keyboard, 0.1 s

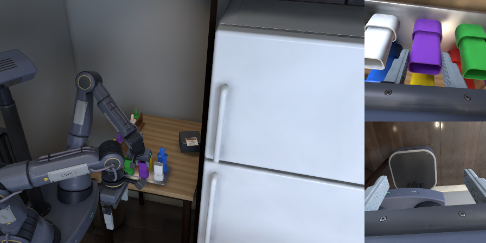R -182 783 684, 0 100 0, -21 0 -98, 110. L -164 1018 1189, 11 93 36, -97 3 23, 45. Base. Camera 1114, 2 54 84, 100 -3 0

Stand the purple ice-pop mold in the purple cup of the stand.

L> z11
